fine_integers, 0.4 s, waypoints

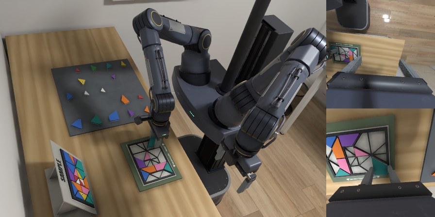R 392 128 37, 0 0 -100, -4 -100 0, 40. L 330 462 272, 0 0 -100, 0 100 0, 110. Base. Camera 825 749 1000, -40 -57 -71, -89 42 16
39159,12811,3675,31398,-641,-47,4036,32977,46159,27248,3,-31397,16,11000,0,0,0

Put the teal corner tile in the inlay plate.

39190,12712,3310,31399,-646,-47,3134,32988,46158,27244,1,-31399,12,11000,-5,4,5
